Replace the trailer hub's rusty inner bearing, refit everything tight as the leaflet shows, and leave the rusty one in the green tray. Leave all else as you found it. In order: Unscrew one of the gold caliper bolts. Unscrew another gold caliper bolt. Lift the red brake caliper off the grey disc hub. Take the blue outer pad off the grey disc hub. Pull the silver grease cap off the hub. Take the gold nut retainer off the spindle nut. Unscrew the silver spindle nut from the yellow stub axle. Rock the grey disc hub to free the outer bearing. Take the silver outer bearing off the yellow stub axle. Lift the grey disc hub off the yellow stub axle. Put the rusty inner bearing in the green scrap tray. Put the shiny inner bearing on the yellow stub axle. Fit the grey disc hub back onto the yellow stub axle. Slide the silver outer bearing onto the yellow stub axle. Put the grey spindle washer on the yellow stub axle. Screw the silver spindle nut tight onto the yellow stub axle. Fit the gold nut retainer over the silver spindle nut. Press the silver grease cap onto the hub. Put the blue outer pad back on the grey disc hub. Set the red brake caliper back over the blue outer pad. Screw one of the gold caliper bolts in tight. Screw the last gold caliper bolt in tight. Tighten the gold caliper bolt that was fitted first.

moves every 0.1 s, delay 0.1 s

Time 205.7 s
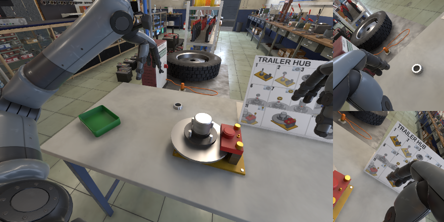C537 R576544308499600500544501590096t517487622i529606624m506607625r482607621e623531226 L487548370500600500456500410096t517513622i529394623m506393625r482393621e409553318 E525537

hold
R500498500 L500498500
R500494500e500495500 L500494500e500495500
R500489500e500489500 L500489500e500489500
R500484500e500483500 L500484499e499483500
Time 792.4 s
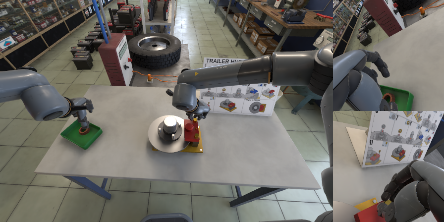C548 R535629353500600500571500570009t522535621i524556622m506566624r486543556e591535306 L423614338500600500529500404029t518484608i527422609m506456575r487460566e380527252 E498549

R502502496501445501500i500499500 L501499500
R503503496501446501500t500499500
R503504496501450500500i500500499
R503505497500454500500t494494502i500504501m500499500r500498507e514490483 L501500500
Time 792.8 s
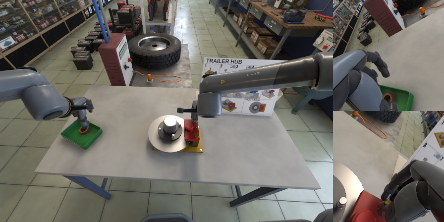C548 R535629353500600500498500600010t523534621i524557623m506566624r486543556e604531295 L423614338500600500529500404029t518484608i527422609m506456575r487460566e380527252 E498549

R503504499500468501500t494494502i500505502m500495500r500497510e505489491
R503500501501485501500i500505502
R501500500500495501500m500495500 L499500499
Rt499502500i500499500m500499500 L499500499
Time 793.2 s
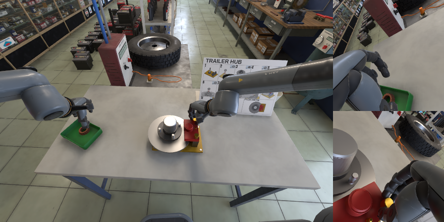C548 R536631353500600500460500592017t517529623i525563625m506562625r487540566e605529292 L423614338500600500529500404029t518484608i527422609m506456575r487460566e379527252 E498549

Rt501513497i499494498m500495497r500501499
Rt502522493i499489496m500491495r500500497
R500500500500501500500t502521492i499490496m500489495
R499500499500517499500t501514495i499493498m500492497r500500497e502511502
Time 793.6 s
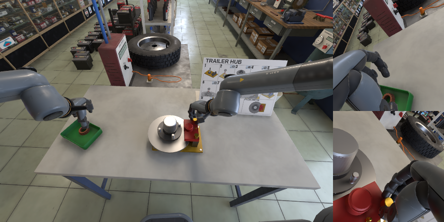C548 R536631353500600500460500592011t517533623i525560624m506561624r487540564e605529292 L423614338500600500529500404029t518484608i527422609m506456575r487460566e379527252 E498549

R499500500499537499500r500500497
R500500501499549500500t502515495m500491496r500500497
R499501501500554499500t502518493i499491497m500490495r500500497
R499501501500555498500t503521492i499490497m500488495r500500497
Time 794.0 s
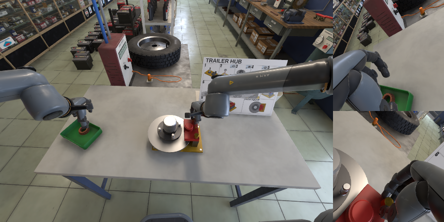C548 R535631353499600499515501599011t517533623i525560624m506561624r487540561e600535300 L423614338500600500529500404029t518484608i527422609m506456575r487460566e379527252 E498549

R500501501499554499500m500489495
R500501501499554499500r500501498e464513524
R500501501499554499500
R500501501499554499500e467517517
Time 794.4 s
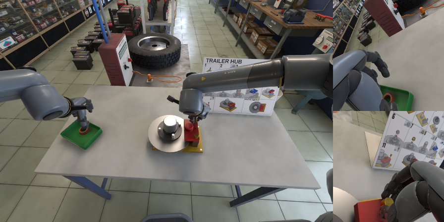C548 R535631353499600500583501556010t517533623i525560624m506561624r487541558e586541310 L423614338500600500529500404029t518484608i527422609m506456575r487460566e379527252 E498549

R500501501499554499500r500502499
R500501501499554499500
R500501501500554499500
R500501501500554500500
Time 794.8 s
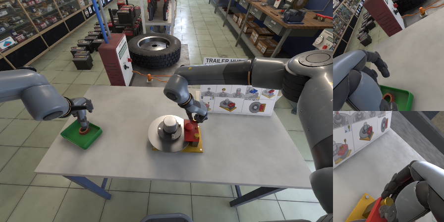C548 R535630353500600500598500479010t517534622i525560624m506561624r486543556e576550314 L423614338500600500529500404029t518484608i527422609m506456575r487460566e379527252 E498549

R500501501500554500500e494517501
R500501500500554500500
R500501500500554500500
R500501501499554501500
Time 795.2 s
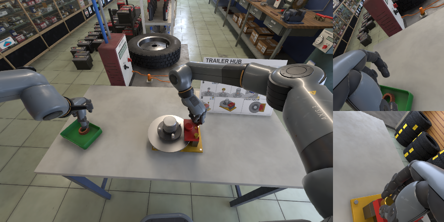C548 R535630353501600501552500414010t517534622i525560624m506561624r486543556e576557314 L423614338500600500529500404029t518484608i527422609m506456575r487460566e379527252 E498549

R500501500500554501500
R500501500500554500500
R500501500500554501500
R497502500501555501500
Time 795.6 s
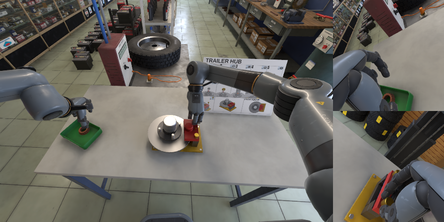C548 R536630353501600499474499403009t516535622i525558624m506563625r486543556e587563308 L423614338500600500529500404029t518484608i527422609m506456575r487460566e379527252 E498549

R495503501501556499500e541500475
R493503502501556499500
R493503503501555499500 L496502502
R495502504501555499500
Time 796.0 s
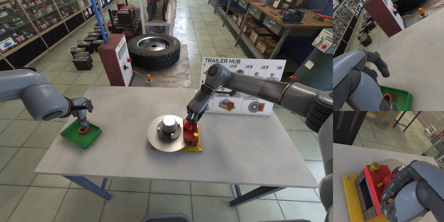C548 R536630352500600499412500453003t521539621i524553622m506564625r486543556e605562297 L423614339500600500529500404029t518484608i527422609m506456575r487460566e379527253 E498549

R496501505501554500500t497513495i500498499m500487495
R497501506502540501500t499506498i500499500m500494498
R499501506502520501500t500500499i500501500m500501500 L499502503
Rt500499500
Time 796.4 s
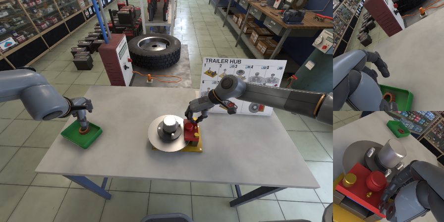C548 R535631351500600499401500516004t522538621i524553622m506564625r486543556e614557288 L423614339500600500529500404029t518484608i527422609m506456575r487460566e379527253 E498549

Rt499499500i500502500m500502500
R501501506501501500500t499499500i500502500m500503500 L501501503
Rt498499499i500503500m500504500 L502500502
R502500504i500502500m500502500
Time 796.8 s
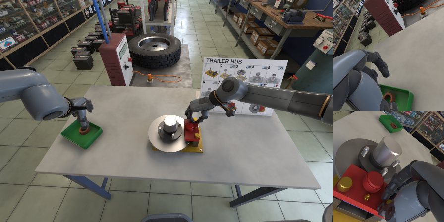C548 R535631351500600500402500520011t523534622i524557622m506567625r486543556e615557287 L423614339500600500529500404029t518484608i527422609m506456575r487460566e380527253 E498549

hold
hold
Rt498502500
Ri500498499
R500500502i500497499
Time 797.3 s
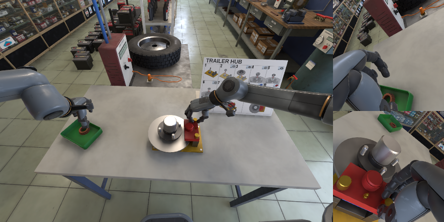C548 R535631352500600500402500520015t520533622i525560623m506568625r486543556e615557287 L423614339500600500529500404029t518484608i527422609m506456575r487460566e380526252 E498549

Rt499503499
Rt500503499i500496499 L499500500
R500500502
R500500502500499500500t500504499
R500499503500483500500i500496499
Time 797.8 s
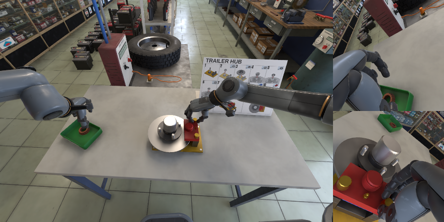C548 R535631352500600499402500519014t521533622i525560623m506568625r486543556e615557287 L423614338500600500529500404029t518484608i527422609m506456575r487460566e379527252 E498549

R501498503501461500500i500495499
R501497504501449500500t500504499 L500501501
R500496504500446500500t500504499i500494498
R499497504500445500500
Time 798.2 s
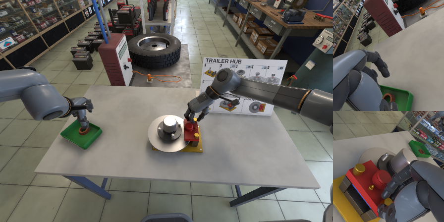C548 R536630352500600500412500453014t521534622i525561623m506568625r486543556e604562297 L423614338500600500529500404029t518484608i527422609m506456575r487460566e379527252 E498549

R499497504501445500500i499493497
R498498503501445499500
R498500502501444499500t499504498i499491496
R498501502500444499500i499490496m500505501
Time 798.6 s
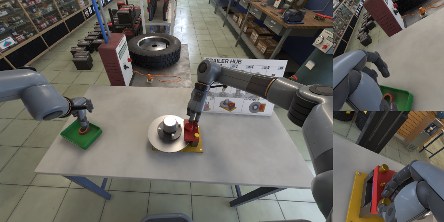C548 R536629353499600500474500403011t521535621i525561623m506564624r486543556e587562309 L423614338500600500529500404029t518484608i527422609m506456575r487460566e379527252 E498549

R498502502500445499500i499490496e467485514
R498501502501445499500i499490496m500503501
R497501501501444500500m500500501
R497501501500444500500m500499500
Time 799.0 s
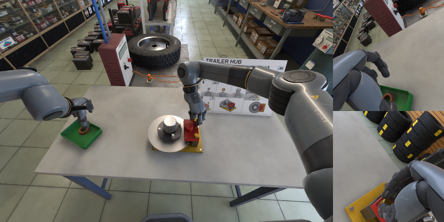C548 R535629353500600500553500415013t521535621i525559622m506569626r486543556e576556314 L423614338500600500529500404029t518484608i527422609m506456575r487460566e379527252 E498549

R497501500500445500500t500503500i499490497
R497500500501445500500
R497500498500444500500t501503500
R497502497500444500500
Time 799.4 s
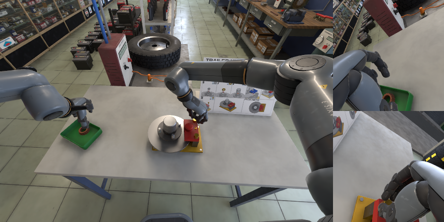C548 R535629353500600501598500481010t521535621i524556621m506568625r486543556e577547313 L423614338500600500529500404029t518484608i527422609m506456575r487460566e379527252 E498549

R497504497500444500500
R498505496500444500500i500495498
R500505495500445500500t497497501i500502502m500497499r500498505
R500503495500460500500t495492502i500503503m500493499r500497510
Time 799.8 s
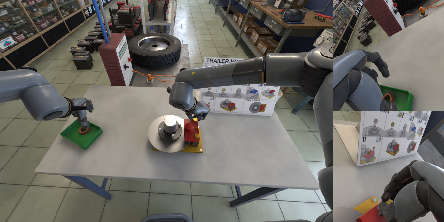C548 R535630353500600501580500560009t522536621i524555622m506567625r487542558e587538308 L423614338500600500529500404029t518484608i527422609m506456575r487460566e380527252 E498549

R502502495499481500500i501508503 L501499499
R502501497499493500500m500498500 L501499500
Rt499505500i500498500m500498499
Rt501513497i499492498m500495497r500501498
